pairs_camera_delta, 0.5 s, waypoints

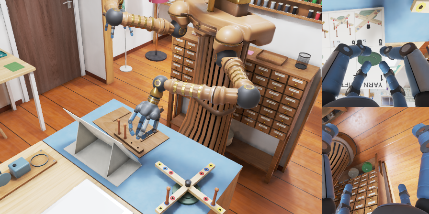R -326 -587 2312, -6 81 58, 33 -53 78, 195, tips 0 -110 179, 109 0 179, 0 109 179, -109 0 179. L -114 139 1510, -40 90 17, 90 36 23, 34, tips 0 27 179, 26 0 178, 0 -27 179, -26 0 179. Base. Camera 1204, 5 -81 -58

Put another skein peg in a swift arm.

R: position x=-1 y=-1 z=+1 rotation rx=-0.1 ry=+0.0 rz=+0.0 | L: position x=-87 y=-82 z=+149 rotation rx=+20.0 ry=+22.3 rz=-12.5 grip=-1 index index_x=-1 index_y=+0 index_z=+0 middle middle_x=+0 middle_y=+0 middle_z=+0 ring ring_x=+0 ring_y=+0 ring_z=+0 | base forward=+0 left=+0 turn_left=+0.0
